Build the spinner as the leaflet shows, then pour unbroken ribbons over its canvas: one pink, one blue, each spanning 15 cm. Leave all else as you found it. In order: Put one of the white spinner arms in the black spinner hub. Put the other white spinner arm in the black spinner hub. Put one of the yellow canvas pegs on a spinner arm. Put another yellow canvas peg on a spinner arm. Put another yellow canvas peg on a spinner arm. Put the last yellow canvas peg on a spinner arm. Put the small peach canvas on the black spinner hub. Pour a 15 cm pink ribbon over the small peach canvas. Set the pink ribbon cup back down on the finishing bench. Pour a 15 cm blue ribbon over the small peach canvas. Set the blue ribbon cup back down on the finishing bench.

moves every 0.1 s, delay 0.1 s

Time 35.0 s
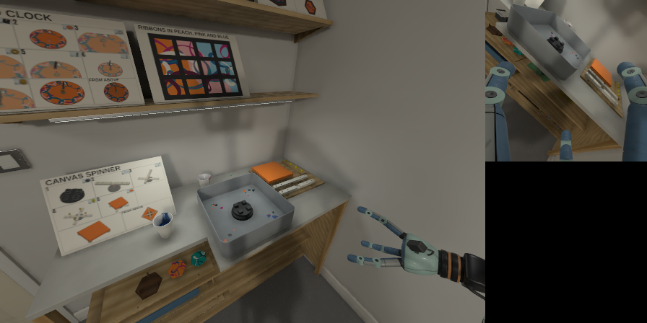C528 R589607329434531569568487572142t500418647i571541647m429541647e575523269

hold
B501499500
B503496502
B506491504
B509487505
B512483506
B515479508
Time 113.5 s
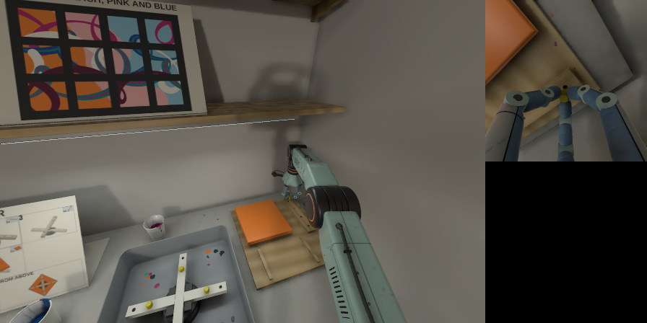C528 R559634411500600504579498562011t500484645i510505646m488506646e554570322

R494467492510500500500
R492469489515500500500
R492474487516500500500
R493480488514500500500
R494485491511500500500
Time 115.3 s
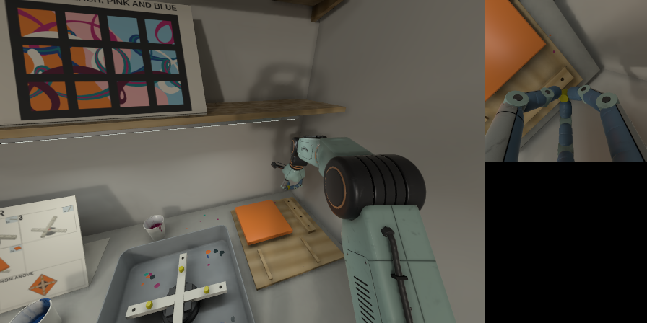C528 R555616406500594533579479558011t500484645i510505646m488506646e549539300

B499505503
B498509504
B498513506
B498517508
B497521510
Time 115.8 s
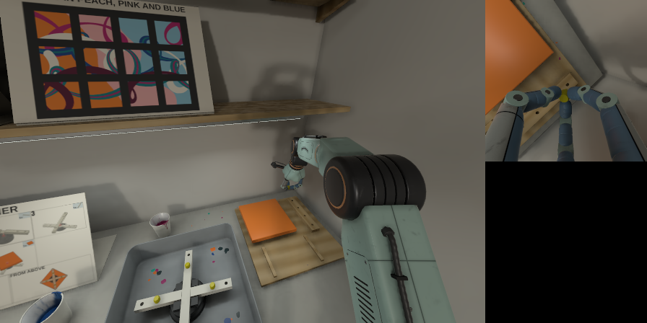C528 R555616406500594533579480558011t500484645i510505646m488506646e549539300

B496524511
B496526512
B495528513
B495531515
B494534516
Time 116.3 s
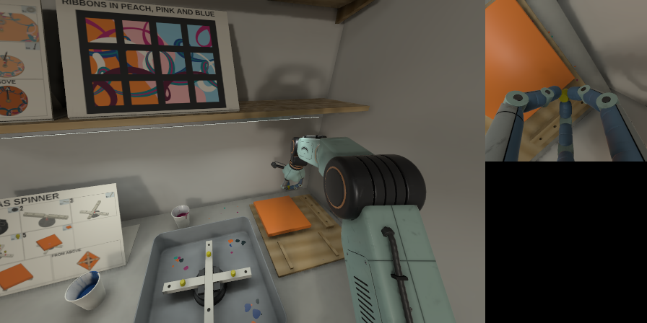C528 R555617406500594533579480558011t500484645i510505646m488506646e551539301

B494536517
B494536518
B494537518
B494538518
B494539518
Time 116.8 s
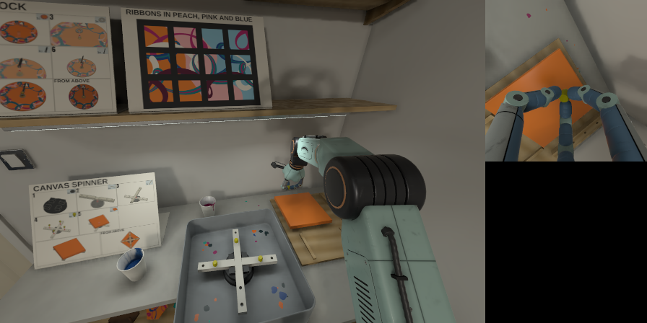C528 R555616406500594533579480558011t500484645i510505646m488506646e549539300

B494537518
B494536518
B494536517
B494535516
B494533516
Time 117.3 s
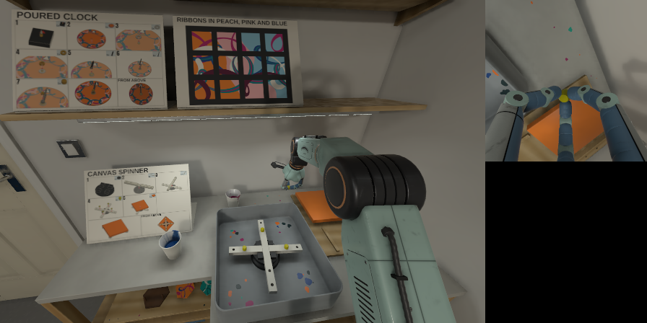C528 R555616406500594533579479558011t500484645i510505646m488506646e552539301

B495531515
B495529514
B496526512
B497523511
B497520509
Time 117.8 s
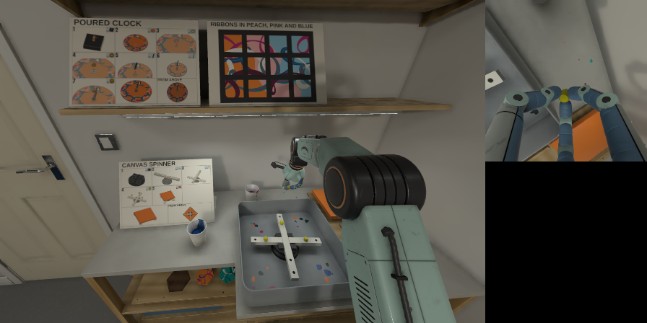C528 R555616406500594533579479558011t500484645i510505646m488506646e549539301

Rt500504499i488497494m512497494 B497516508
B498512506
B499509504
Rm512496494 B499505502
hold
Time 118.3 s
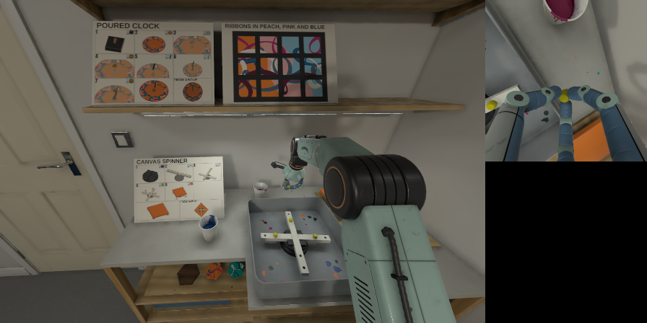C528 R555616406500594533579479558011t500484646i510505646m488506646e550539300

hold
hold
hold
hold
hold
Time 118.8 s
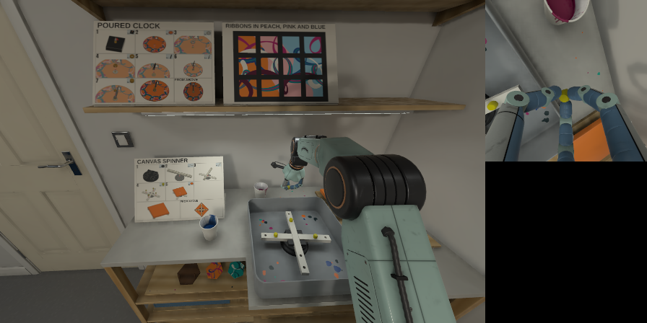C528 R555616406500594533579479558011t500484646i510505646m488506646e549539300

R499503488503501500500
R498506475506501500500
R497506461508502501500
R497506453508503502500
R497503448506505502500
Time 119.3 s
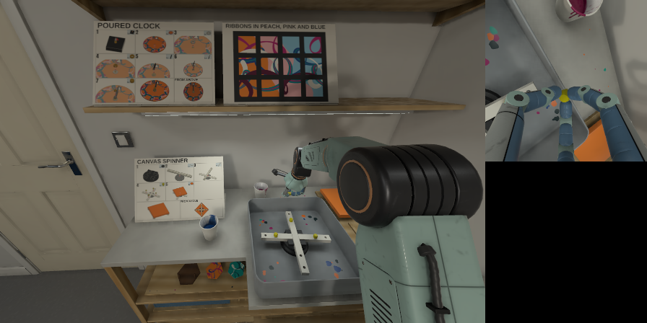C528 R554619394500591542581475553011t500484646i510505646m488506646e548531290

R497499446504506502500
R497498445500506502500
R497499445495506503500
R497500448490507503500
R497501450486507502500
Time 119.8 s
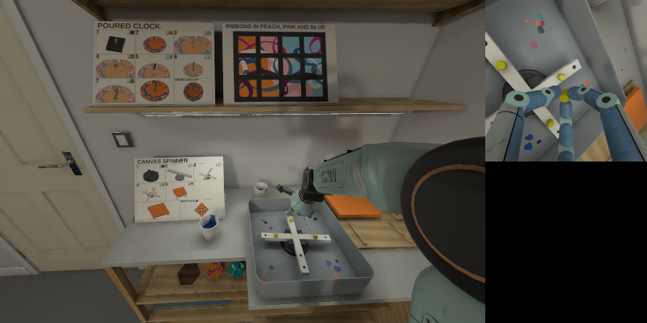C528 R552619364501590544587478543011t500484646i510505646m489506646e546518264

R497503453483506502500
R498505457481505502500i488498494
R499510463481505502500
R499517470483504501500
R499521480486502500500
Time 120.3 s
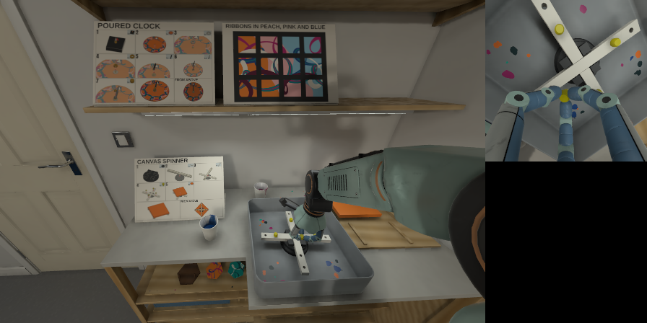C528 R551622340501599515592493539011t500484646i510505646m488506646e545516255

R499520487489501500500
R499512494t500504498
hold
R500500500499500500500
hold
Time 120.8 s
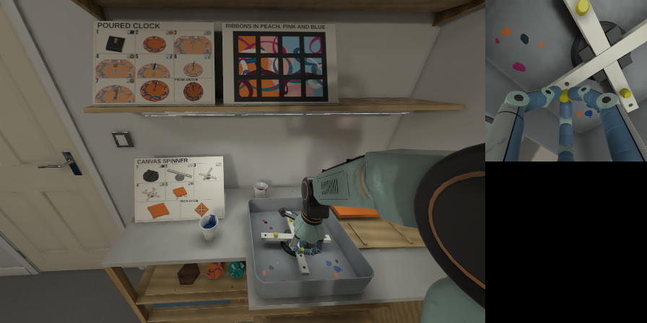C528 R550629334501600503593498538011t500484645i510506646m488506646e545517261

hold
R500505501
R499509502
R499510502
R500508501
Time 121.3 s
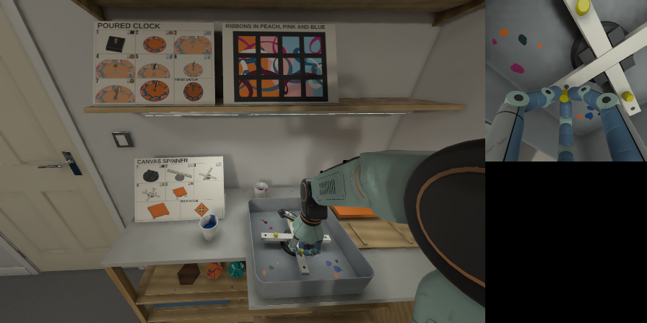C528 R550632335501600502593498538011t500484645i510506646m488506646e545518264

R500507500
R501507500
R501508500
R501508500
R501505500
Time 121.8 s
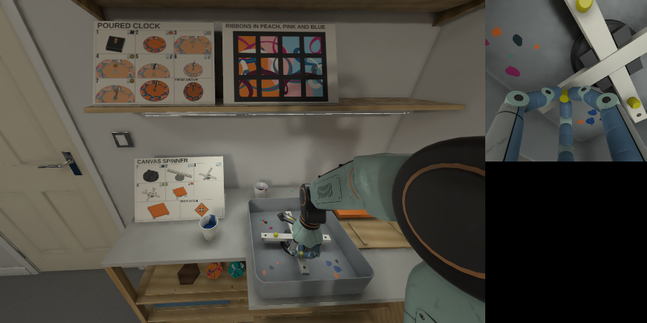C528 R550636335501600502593498538011t500484645i510506646m488506646e545519266

hold
hold
hold
Rt500502499i494498497m506498497
Rt500499500i499500500m501500500
R500500500t500498500i502501500m498501500
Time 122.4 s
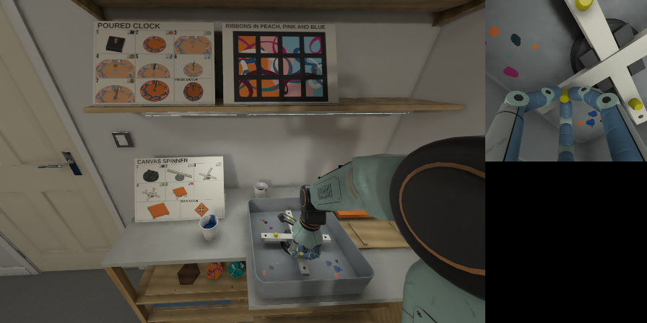C528 R551636335501600502593498538011t500484645i510506646m488507646e546519267

Rt500496500i503502500m497502500
Rt500489501i512507500m490506500
Rt500477501i523514500m479512500
Rt500482501i520512500
Rt500489500m487508500
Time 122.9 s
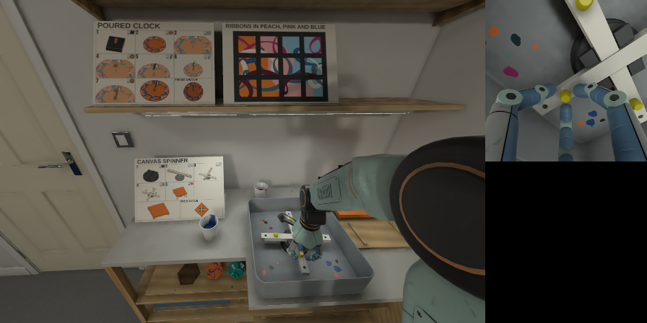C528 R551636335501600502593498538036t500471646i521512646m478513646e545519267

Ri505503500
Rm498501500
hold
R500499500
R500493500
R500483500
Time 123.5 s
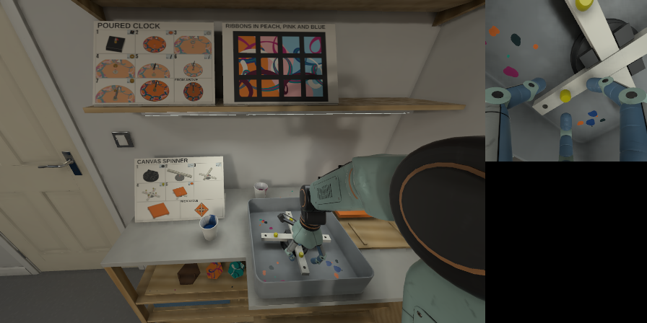C528 R551636335501600502593498538063t500461646i534520646m465520646e545519266

R501471501
R502460501500501501500
R509463504500505503500
R521477508500511506500
R529491512500515509500
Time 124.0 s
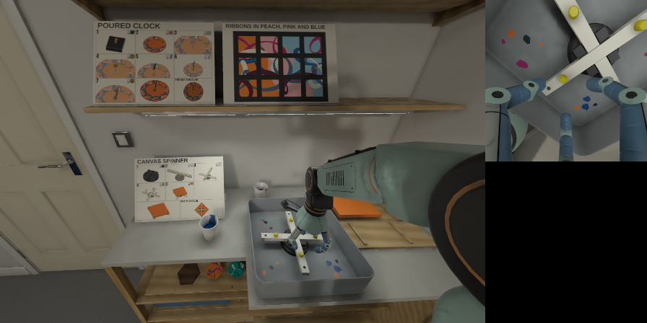C528 R552620336499600503594500535063t500461646i534520646m465520646e545517258

R531498512500515509500
R532499512501516509500
R531500512501516509500
R533501512502516509500
R532501512502515508500
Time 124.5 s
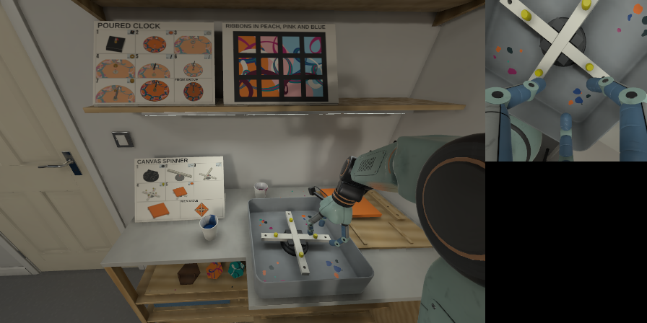C528 R570618343481598507598519504063t500461646i534520646m465520646e551519268

R532501512502515508500
R532502512502516508500
R533502512503516508500
R532502512504516507500
R531502512504516507500
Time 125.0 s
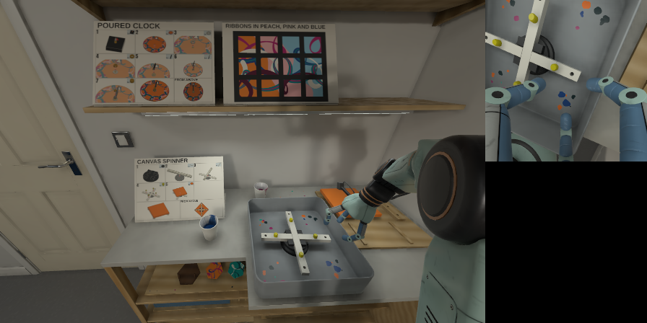C528 R586618350470594517592533479063t500461646i534520646m465520646e559523275

R531502512504516508500
R531503511504516507500
R531503511505516507500
R529503511505516507500
R529504510505516507500
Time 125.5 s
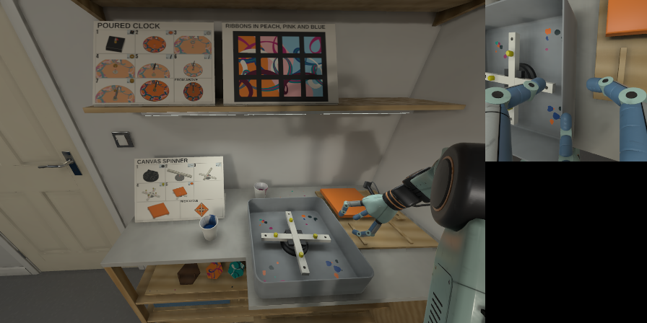C528 R605619357464586536574550454063t500461646i534520646m465520646e572528281

R528504510505516506500
R527504510506516506500
R525504510506516506500
R524505509506516506500
R523505509506516505500
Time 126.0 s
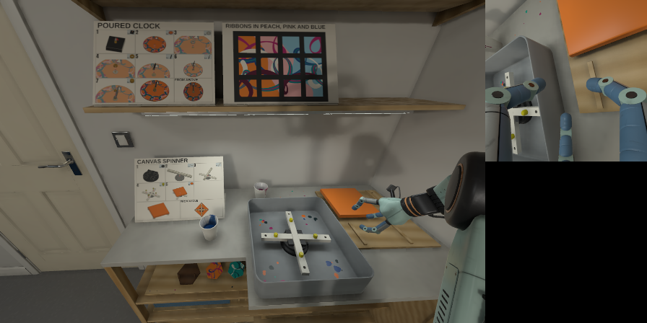C528 R620621364467577554551563441063t500461646i534520646m465520646e581532283

R522506508507517505500
R520506507507517505500
R518506507506516505500
R517508507506516504500
R516509507507516504500
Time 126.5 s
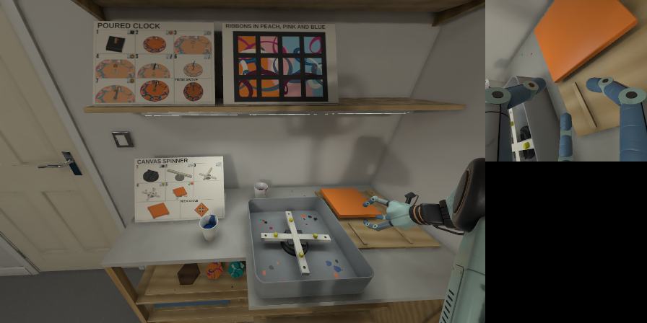C528 R632624368479567571525574437063t500461646i534520646m465520646e585534283

R513513510507516504500
R509522516506515504500
R505525518505512502500
R501523516504508501500
R499516511502505501500
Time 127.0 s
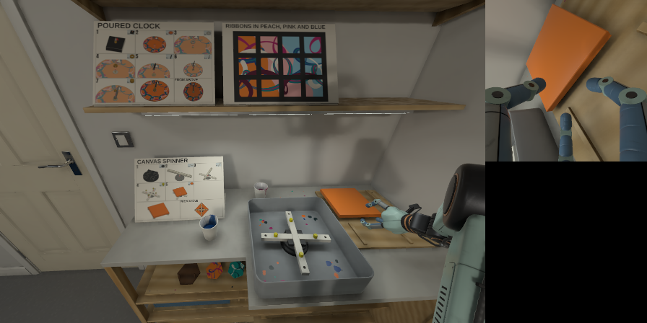C528 R637633375494559581505581441063t500461646i534520646m465520646e587538288

R499507506
hold
hold
hold
R501507506
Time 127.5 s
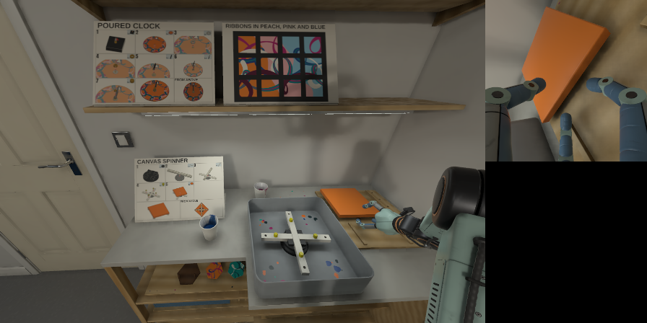C528 R637637378497557582501582443063t500461646i534520646m465520646e588541290

R501512514500500499500
R501511519
R500506522
R500503523
R500501524
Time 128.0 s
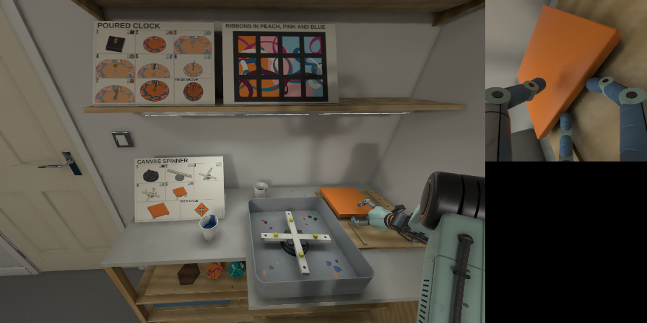C528 R638641387497557582502582443063t500461646i534520646m465520646e590546295

R500500522
R499499519
R499500511
R500500504
Ri502499500
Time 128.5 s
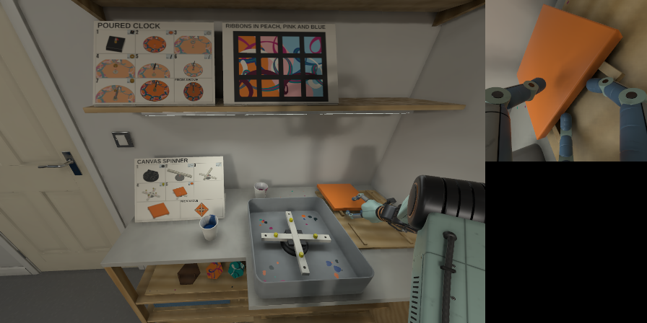C528 R637641396498558582502582442063t500461646i534521646m465520646e590550299

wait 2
R500499498498500500500i502499501
R500498497495500500500
R500500497i502500501
R500503499i500501500
R500504500
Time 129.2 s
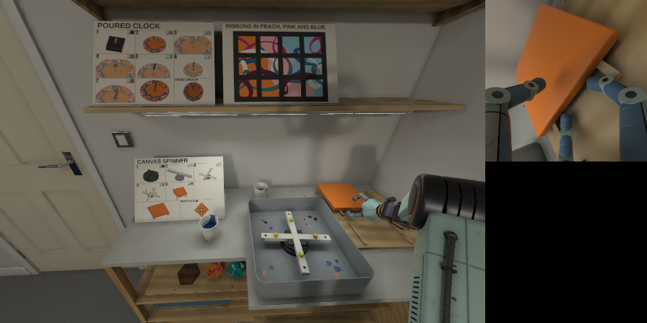C528 R637641395498561579502579439064t500461646i536519647m465520646e589549299

R500504500i499501499
R500504500
R500504500
R500500500
Rm500502501
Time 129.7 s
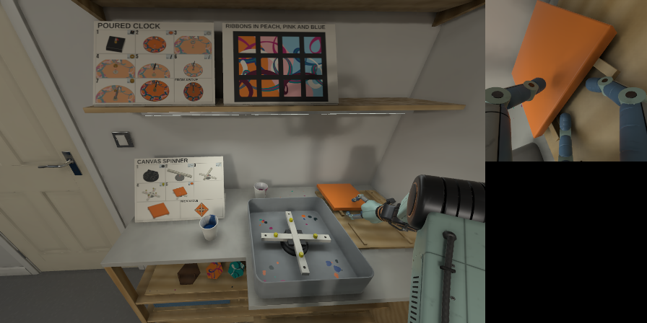C528 R637643395498561579502579439062t500461646i534518646m465518646e590550299

Ri501502501
hold
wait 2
R500500505
R500500509i501501500
R500500511i502501500
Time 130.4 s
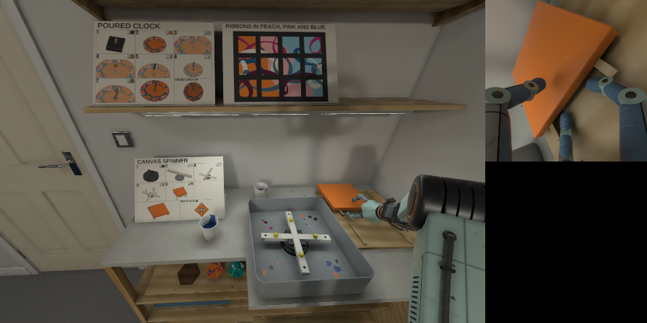C528 R637642397498561579502579439063t500461646i533520647m465520647e590550300

R500500510501500500500
R500498506505500500500
R500495502509500500500
R500493501512500500500i502499501
R500493501513500500500i501499500
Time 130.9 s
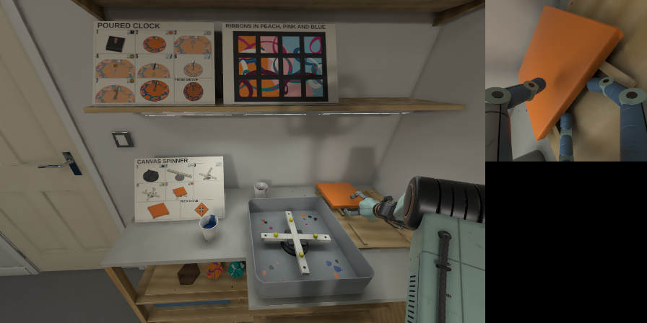C528 R637641400498556583502583444064t500461646i535521647m466521647e590552300

R500495502509500500500i500499500
R500496503505500500500i499499500
R500498504
R500500505
hold
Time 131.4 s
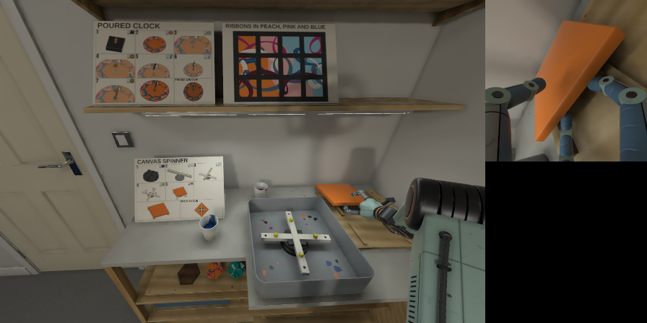C528 R637638401498543590502590457064t500461646i535520647m465520647e591553301

hold
hold
hold
R500502504500499501500
R500503507
R500503505
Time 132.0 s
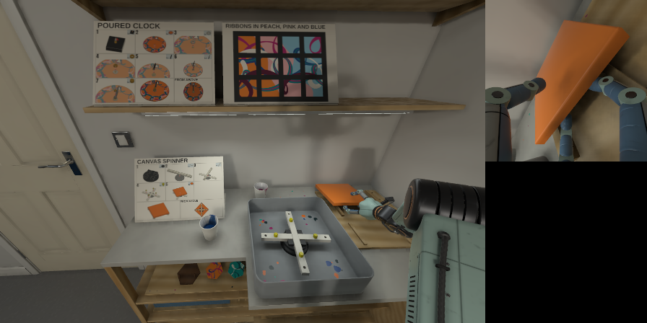C528 R637639403497543590501590457064t500461646i535520647m465520647e592555302

hold
hold
hold
hold
Rt500517502
Rt500518501
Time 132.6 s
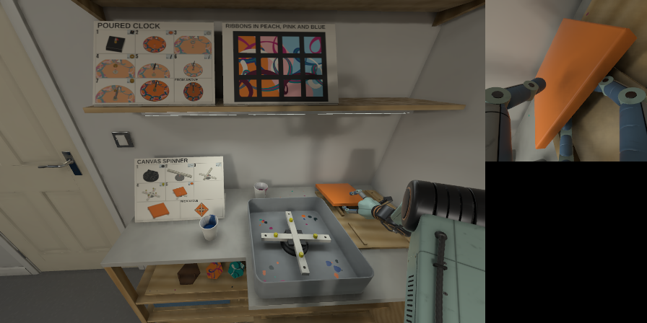C528 R637639404497543590501590457062t500464647i535520647m465520647e592555302

Rt500522498
Rt500525493
Rt500524492
Rt500523490
Rt500523488
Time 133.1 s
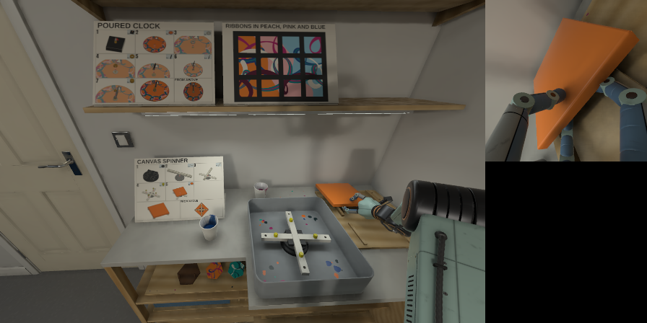C528 R637639404497543590501590457045t500494644i535524647m465525647e592555302

Rt500523487m500495500
Rt500524485
Rt500524483
Ri500490499m501490499
hold
R500500499
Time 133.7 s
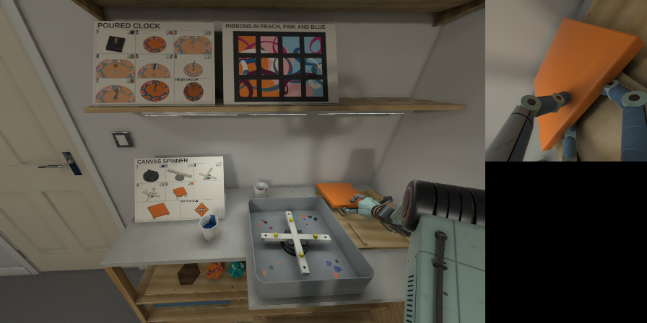C528 R637638404497542590501591458046t500499643i535529647m465529647e592555302

R500493498
R501485498
R500479498
R500476497500500500500
R500474494502500500500
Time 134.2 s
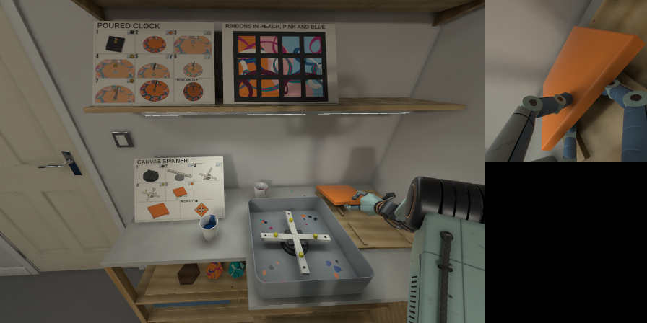C528 R637631403497543590501590457047t500502642i535530646m465530646e590551300

R500473490505500500500
R500472486508500500500
R501470484509500500500
R501472486509500500500
R500479489508500500500
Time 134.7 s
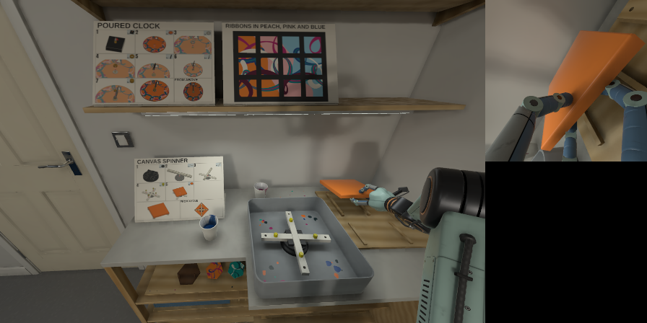C528 R637614396497531595501595469048t500502642i536530646m465530646e587542292

R500489494
hold
hold
R500500500501500500500
hold
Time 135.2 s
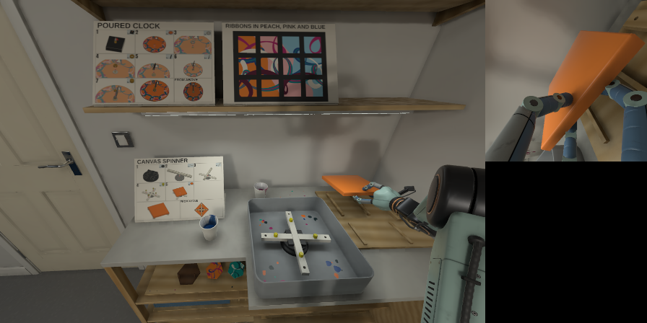C528 R637612394497527596501596473048t500502642i536530646m465530646e586540291

hold
R493497494501498500500
R484494488501495501500
R478492482501493501500
R474491479501492500500
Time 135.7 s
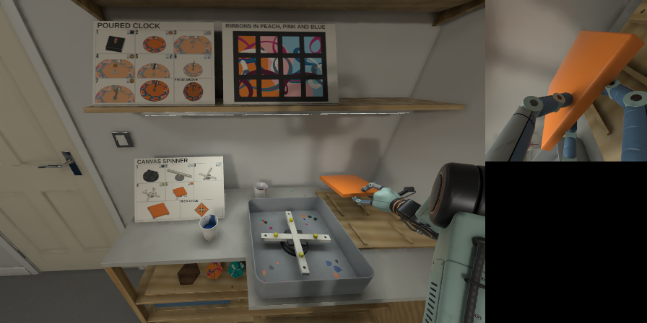C528 R631610390491526596502596474048t500502642i536530646m465530646e584537288

R469491476501490500500
R465491473501489501500
R463492472501488501500
R462494471501488501500
R463496471501488501500
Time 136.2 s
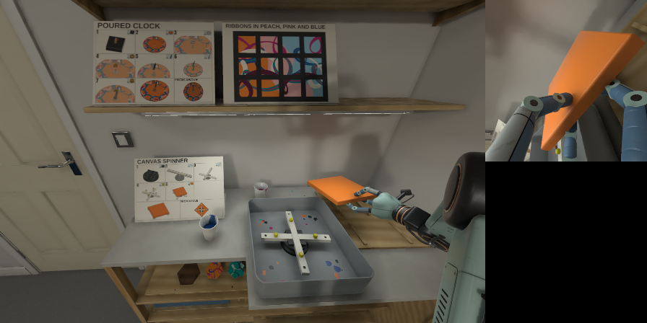C528 R614606377475525594506597475048t500502642i536530646m465530646e579531282

R463498471501488501500
R462499471501488501500
R462500471501487501500
R462501471501487500500
R463503472500488500500
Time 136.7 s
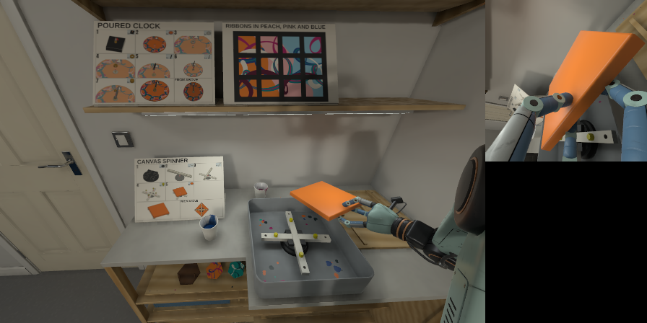C528 R591605359454524586511597479048t500502642i536530646m465531646e571525275

R466506474500489500500
R470509477499490500500
R473512479499490500500
R475514481499491499500
R476516482498492498500
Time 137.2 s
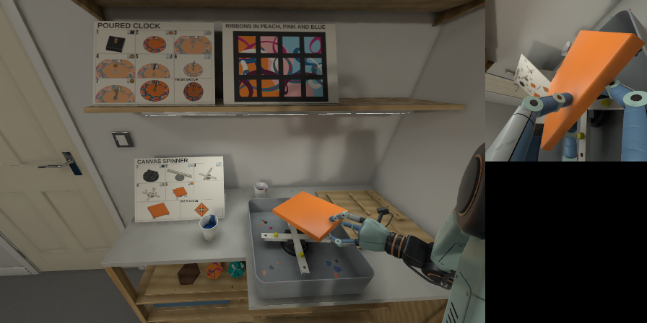C528 R575611346440526576516597479048t500502642i536530646m465530646e568524274

R478516484498493498500
R482515487498494499500
R487512490498495499500
R493506494
hold
